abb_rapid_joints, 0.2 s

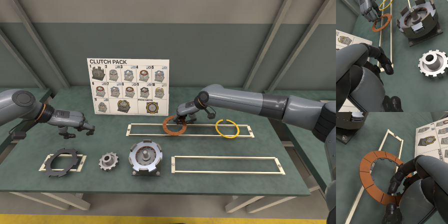R joints 60 58 -75 95 103 -42 -40, 572 -116 53, -1 1 -100, 23 97 1, 8, tips 17 28 108, 25 61 110, 6 44 72, -13 40 64. L joints 19 89 -28 112 117 -57 -58, 479 316 134, 1 0 -100, -26 96 0, 24, tips 18 -19 108, 26 -74 109, 6 -44 74, -13 -41 67. Torso joints 739. Base. Camera 129 -6 632, 67 -5 -74, -7 -100 0
T_ROB_R: MoveAbsJ [59.8,58.1,-74.8,95.3,103.1,-41.8,-40.4], vmax, fine, tool0;
T_ROB_R: g_MoveTo 7.8;
T_ROB_R: Set_thumb [17.2,28.0,108.0];
T_ROB_R: Set_index [25.2,60.6,109.8];
T_ROB_R: Set_middle [5.6,44.0,71.8];
T_ROB_R: Set_ring [-13.2,40.4,63.9];
T_ROB_L: MoveAbsJ [19.3,88.7,-28.4,112.2,116.9,-57.1,-57.8], vmax, fine, tool0;
T_ROB_L: g_MoveTo 23.6;
T_ROB_L: Set_thumb [17.6,-18.7,108.0];
T_ROB_L: Set_index [26.5,-74.0,108.7];
T_ROB_L: Set_middle [5.6,-43.6,74.5];
T_ROB_L: Set_ring [-13.1,-40.6,66.6];
Set_torso [738.8];
Set_base [0.0,0.0,0.0];

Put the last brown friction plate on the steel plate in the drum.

T_ROB_R: MoveAbsJ [60.2,61.5,-73.7,101.3,102.9,-40.8,-35.9], vmax, fine, tool0;
T_ROB_R: g_MoveTo 0.0;
T_ROB_R: Set_thumb [18.2,31.5,106.7];
T_ROB_R: Set_index [25.2,55.5,107.2];
T_ROB_R: Set_middle [5.6,44.0,71.7];
T_ROB_R: Set_ring [-13.1,40.4,64.6];
T_ROB_L: MoveAbsJ [19.1,88.8,-28.3,112.3,117.0,-57.0,-57.9], vmax, fine, tool0;
T_ROB_L: g_MoveTo 24.0;
T_ROB_L: Set_thumb [17.7,-18.5,108.0];
T_ROB_L: Set_index [26.2,-74.1,108.7];
T_ROB_L: Set_middle [5.6,-43.6,74.0];
T_ROB_L: Set_ring [-13.2,-40.6,66.1];
